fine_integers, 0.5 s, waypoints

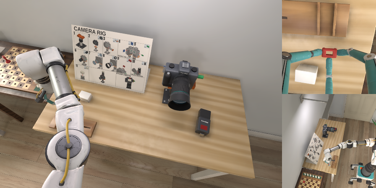R 688 145 51, 0 -2 -100, 46 89 -2, 23, tips 0 -24 199, 20 14 200, -5 3 195. Base. Camera 392 -295 767, 52 9 -85, 21 -98 2
68842,14536,5050,7334,30465,-352,2314,0,-2378,19908,1959,1447,19972,-486,313,19486,0,0,0

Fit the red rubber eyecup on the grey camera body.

66107,7683,15922,-338,30919,-5605,766,0,-586,19426,218,-901,19096,54,-6,19302,-25,-58,-3
